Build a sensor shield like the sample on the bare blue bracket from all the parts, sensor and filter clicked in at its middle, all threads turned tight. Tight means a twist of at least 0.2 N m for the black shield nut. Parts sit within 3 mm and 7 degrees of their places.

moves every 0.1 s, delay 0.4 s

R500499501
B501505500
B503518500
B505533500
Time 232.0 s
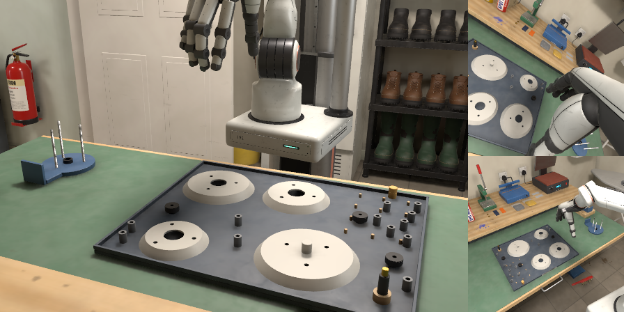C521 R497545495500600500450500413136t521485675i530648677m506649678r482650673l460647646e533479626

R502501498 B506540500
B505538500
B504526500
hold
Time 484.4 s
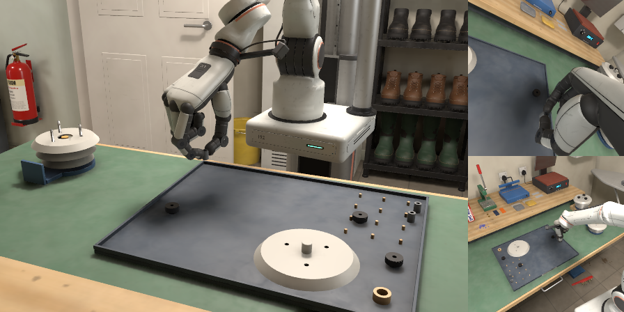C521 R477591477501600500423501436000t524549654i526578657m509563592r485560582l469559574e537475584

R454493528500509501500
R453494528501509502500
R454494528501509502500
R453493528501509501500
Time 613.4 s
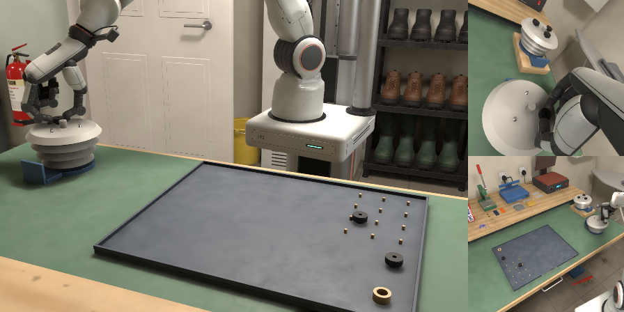C521 R396589522499600500413499451011t524542655i525587657m509563599r486558589l470558580e509482582

Rt487506500i512494500
Rt494507499i506493499
Rt501507499i499493498
Rt505508499i495492498
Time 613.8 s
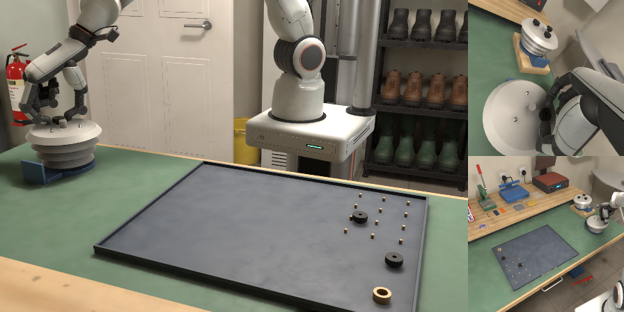C521 R396589522499600500413499451014t514540655i535589657m509563599r486558589l470558580e509482582

Rt506506499
Ri496496499
Rt505502499i496497498
Rt506501499i495498498
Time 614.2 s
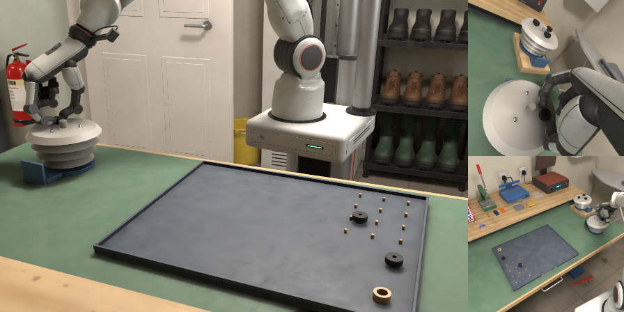C521 R396589522499600500413499451001t510549654i539580656m509563599r486558589l470558580e509482582

Rt508501499i495498498
R501500501t509502499i494498498
Rt509502498i494498498
Rt509503498i495497498
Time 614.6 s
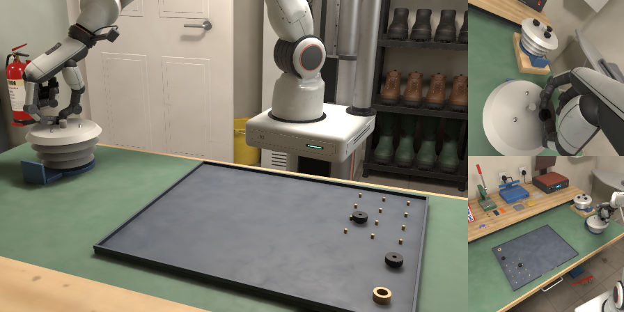C521 R396589522499600500413499451003t513548655i536581656m509563599r486558589l470558580e509482582

Rt508504498i496496498
Rt504498500i497501500
Rt502496500i498504500
Rt501495500i499506500
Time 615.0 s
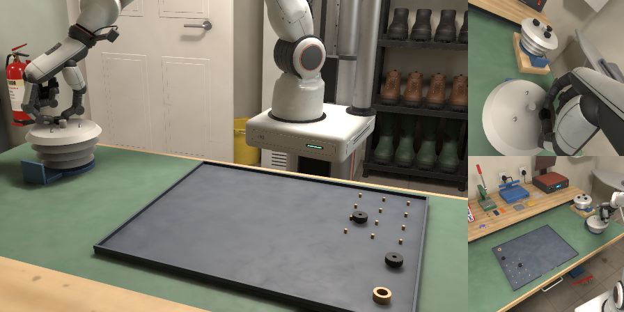C521 R396589522499600500413499451007t520545655i529584656m509563599r486558589l470558580e509482582

Rt498496500i502504500
Rt493499500i508501500
Rt487503500i513497500
Rt486506500i513494500
